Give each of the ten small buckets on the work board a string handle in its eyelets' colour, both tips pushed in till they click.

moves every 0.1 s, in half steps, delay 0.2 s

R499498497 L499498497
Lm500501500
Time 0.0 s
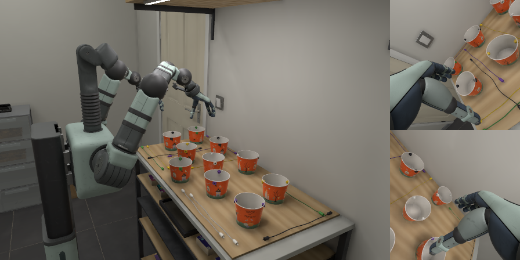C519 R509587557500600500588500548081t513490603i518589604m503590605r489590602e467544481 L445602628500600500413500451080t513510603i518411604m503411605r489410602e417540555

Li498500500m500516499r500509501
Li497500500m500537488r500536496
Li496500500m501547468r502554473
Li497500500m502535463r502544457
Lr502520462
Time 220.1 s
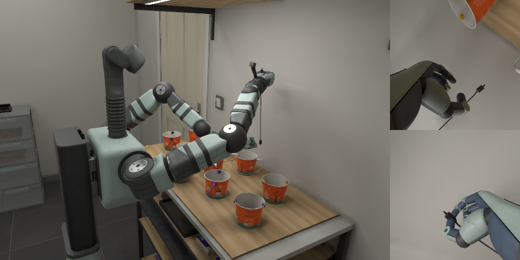C519 R574540569483483597599500517002t516528590i517546592m505538553r491536547e530579460 L563615549553517583416500554014t514479591i515442592m505463563r492466555e468560544

hold
hold
hold
hold
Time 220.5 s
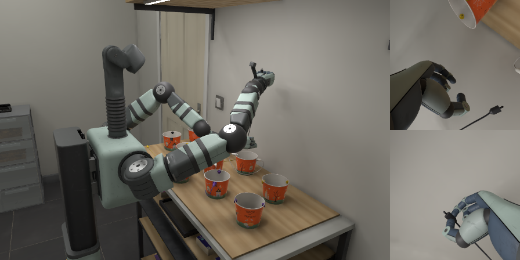C519 R574540569483483597599500517002t516528590i517546592m505538553r491536547e530579460 L563615549553517583416500554014t514479591i515442592m505463563r492466555e468560544

hold
hold
hold
hold
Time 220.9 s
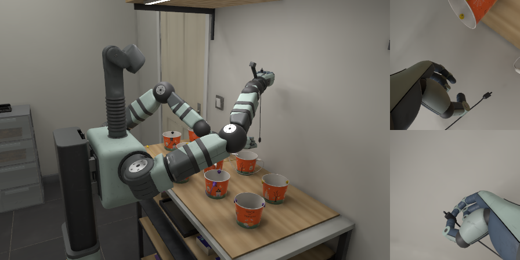C519 R574540569483483597599500517002t516528590i517546592m505538553r491536547e530579460 L563615549553517583416500554014t514479591i515442592m505463563r492466555e468560544

hold
hold
hold
hold
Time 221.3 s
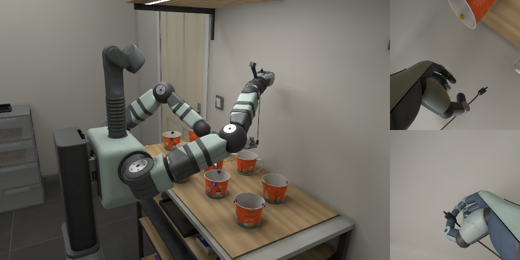C519 R574540569483483597599500517002t516528590i517546592m505538553r491536547e530579460 L563615549553517583416500554014t514479591i515442592m505463563r492466555e468560544

R530498475
R559498454
R536500460e507512486
R486500488
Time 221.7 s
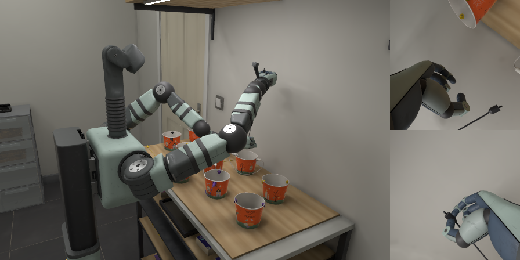C519 R579540566484483597599500517002t516528590i517546592m505538553r491536547e530579460 L563615549553517583416500554014t514479591i515442592m505463563r492466555e468560544

R446498518
R433496536i501489493
R457498537
R494500526
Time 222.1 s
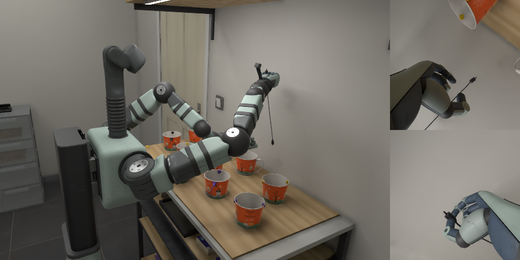C519 R578541563484483597599500517002t516528590i517546592m505538553r491536547e531580457 L563615549553517583416500554014t514479591i515442592m505463563r492466555e468560544

R511500510
hold
hold
hold
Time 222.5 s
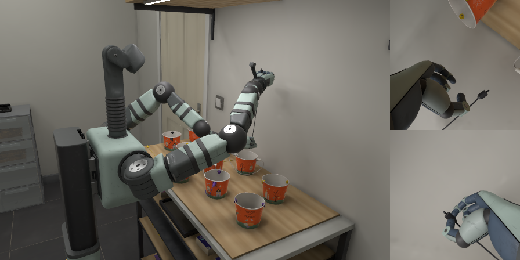C519 R574541569483483597599500517002t516528590i517546592m505538553r491536547e530579460 L563615549553517583416500554014t514479591i515442592m505463563r492466555e468560544

hold
hold
R496500503
hold
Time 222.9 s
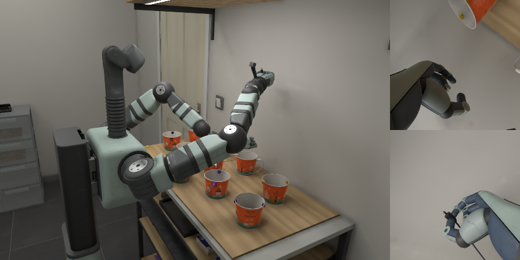C519 R574540569483483597599500517002t516528590i517546592m505538553r491536547e530579460 L563615549553517583416500554014t514479591i515442592m505463563r492466555e468560544

R496498503
hold
hold
hold
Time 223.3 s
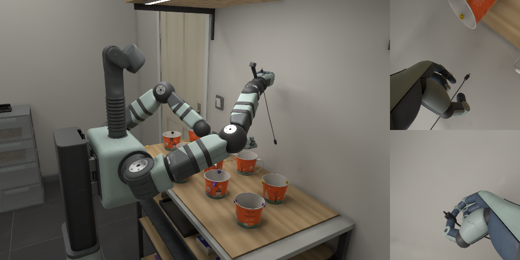C519 R574540569484483597599500517002t516528590i517546592m505538553r491536547e530579461 L563615549553517583416500554014t514479591i515442592m505463563r492466555e468560544

hold
hold
hold
hold
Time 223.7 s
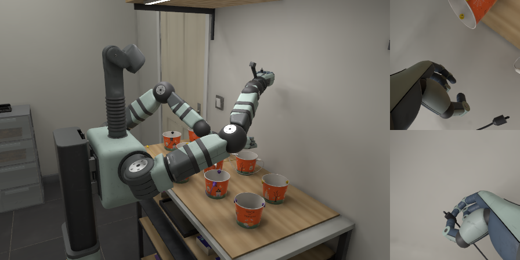C519 R574540569483483597599500517002t516528590i517546592m505538553r491536547e530579461 L563615549553517583416500554014t514479591i515442592m505463563r492466555e468560544

hold
hold
hold
hold
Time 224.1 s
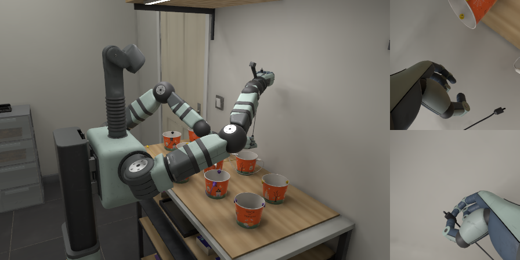C519 R574540569483483597599500517002t516528590i517546592m505538553r491536547e530579461 L563615549553517583416500554014t514479591i515442592m505463563r492466555e468560544

hold
hold
hold
hold
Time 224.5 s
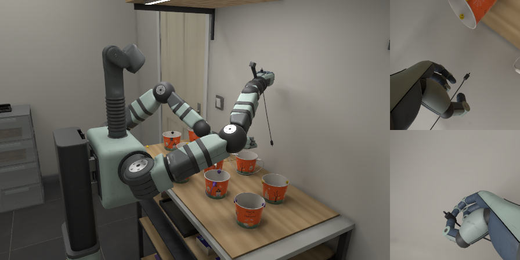C519 R574540569483483597599500517002t516528590i517546592m505538553r491536547e530579461 L563615549553517583416500554014t514479591i515442592m505463563r492466555e468560544

hold
hold
hold
hold
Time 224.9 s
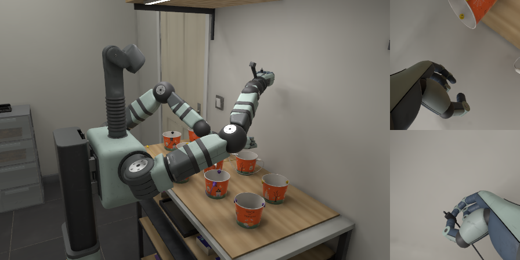C519 R574540569483483597599500517002t516528590i517546592m505538553r491536547e530579461 L563615549553517583416500554014t514479591i515442592m505463563r492466555e468560544

hold
hold
hold
hold
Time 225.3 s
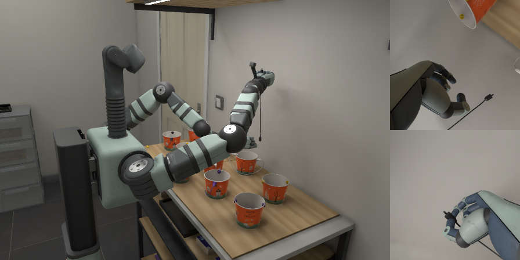C519 R574540569483483597599500517002t516528590i517546592m505538553r491536547e530579461 L563615549553517583416500554014t514479591i515442592m505463563r492466555e468560544

hold
hold
hold
hold
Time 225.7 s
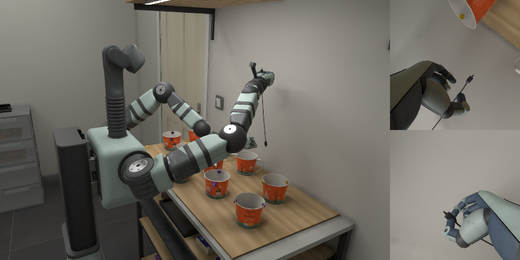C519 R574540569483483597599500517002t516528590i517546592m505538553r491536547e530579461 L563615549553517583416500554014t514479591i515442592m505463563r492466555e468560544

hold
hold
hold
hold
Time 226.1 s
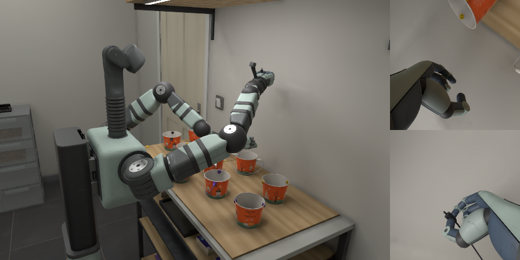C519 R574540569483483597599500517002t516528590i517546592m505538553r491536547e530579461 L563615549553517583416500554014t514479591i515442592m505463563r492466555e468560544

hold
hold
hold
hold
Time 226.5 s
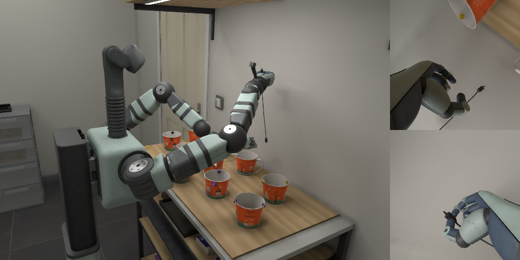C519 R574540569483483597599500517002t516528590i517546592m505538553r491536547e530579461 L563615549553517583416500554014t514479591i515442592m505463563r492466555e468560544

hold
hold
hold
hold
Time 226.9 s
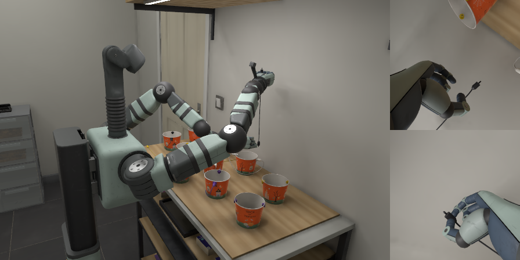C519 R574540569483483597599500517002t516528590i517546592m505538553r491536547e530579461 L563615549553517583416500554014t514479591i515442592m505463563r492466555e468560544

R522500466
R540500437
R513498453
R464498495
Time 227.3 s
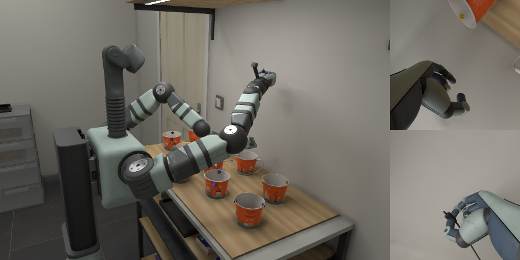C519 R577540565484483597599500517002t516528590i517546592m505538553r491536547e531579459 L563615549553517583416500554014t514479591i515442592m505463563r492466555e468560544

R434496538
R437498558
R480500544
R526500515 L497500501
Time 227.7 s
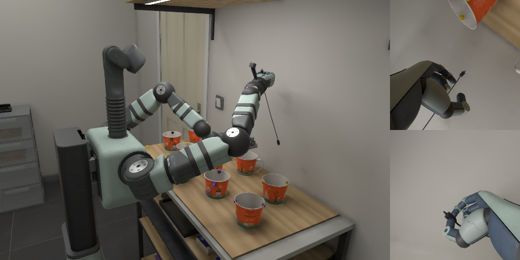C519 R571540565483482597599500517002t516528590i517546592m505538553r491536547e531579455 L563615549553517583416500554014t514479591i515442592m505463563r492466555e468560544

R533500496
hold
hold
hold
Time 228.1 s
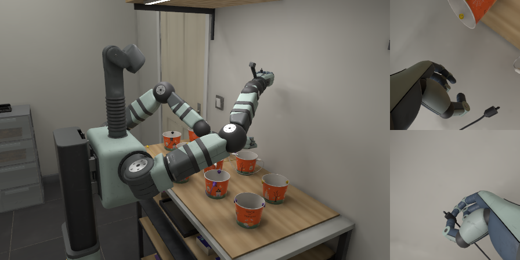C519 R574541569483483597599500517002t516528590i517546592m505538553r491536547e530579460 L563615549553517583416500554014t514479591i515442592m505463563r492466555e468560544

hold
hold
hold
hold
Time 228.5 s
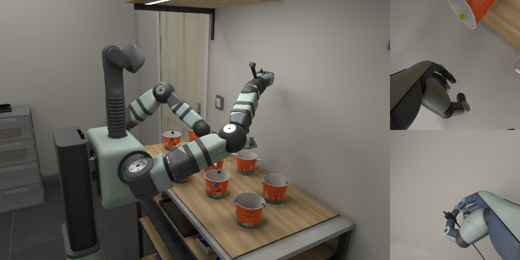C519 R574540569483483597599500517002t516528590i517546592m505538553r491536547e530579460 L563615549553517583416500554014t514479591i515442592m505463563r492466555e468560544

hold
hold
Rt501509496i501489492
hold
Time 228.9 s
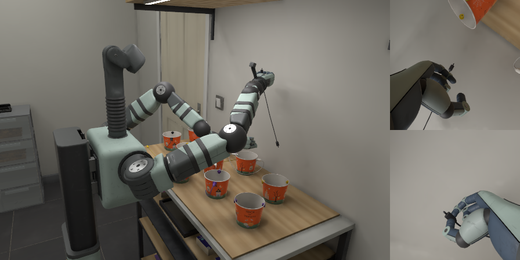C519 R574541569483483597599500517002t516528590i517546592m505538553r491536547e530579460 L563615549553517583416500554014t514479591i515442592m505463563r492466555e468560544

hold
hold
hold
hold
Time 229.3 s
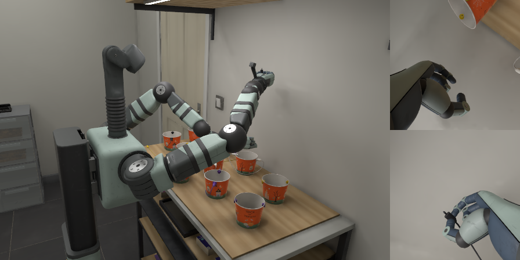C519 R574541569483483597599500517002t515528590i517546591m505538553r491536547e530579460 L563615549553517583416500554014t514479591i515442592m505463563r492466555e468560544

hold
hold
hold
hold
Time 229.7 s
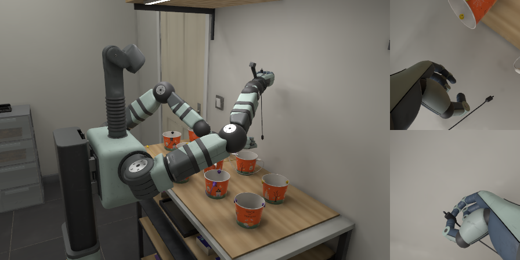C519 R574540569483483597599500517002t515528590i517546591m505538553r491536547e530579460 L563615549553517583416500554014t514479591i515442592m505463563r492466555e468560544

hold
hold
hold
hold
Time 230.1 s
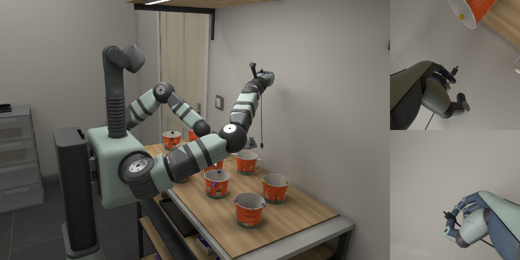C519 R574540569483483597599500517002t515528590i517546591m505538553r491536547e530579460 L563615549553517583416500554014t514479591i515442592m505463563r492466555e468560544

hold
hold
hold
hold
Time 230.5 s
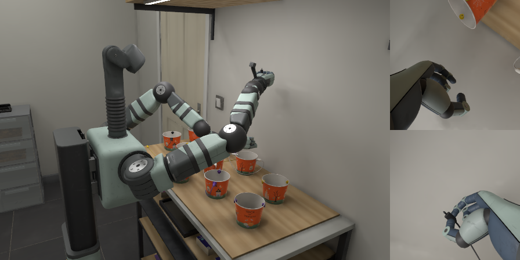C519 R574540569483483597599500517002t515528590i517546591m505538553r491536547e530579460 L563615549553517583416500554014t514479591i515442592m505463563r492466555e468560544

hold
hold
hold
hold
